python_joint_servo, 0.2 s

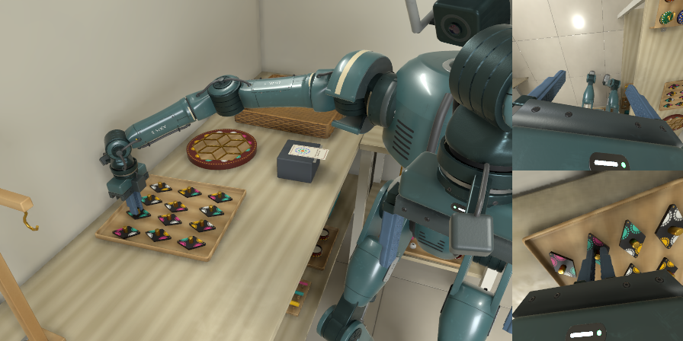R joints 70 69 -89 42 -83 74 -136, 412 -666 30, -3 -1 -100, -95 -32 3, 11. L joints 136 18 -124 62 -45 98 -145, 516 152 426, 0 0 -100, 0 -100 0, 110. Torso joints 351. Base. Camera 832 207 749, -60 -57 -56, -67 74 -4
right.servo_j([1.223, 1.204, -1.547, 0.740, -1.450, 1.295, -2.381])
right.gripper.move(0.011)
left.servo_j([2.382, 0.309, -2.158, 1.088, -0.781, 1.716, -2.538])
left.gripper.move(0.110)
torso.move(0.351)
base.move(0.000, 0.000, 0.000)

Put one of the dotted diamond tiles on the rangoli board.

right.servo_j([1.255, 1.294, -1.540, 0.867, -1.472, 1.318, -2.295])
right.gripper.move(0.000)
left.servo_j([2.384, 0.311, -2.158, 1.091, -0.780, 1.716, -2.537])
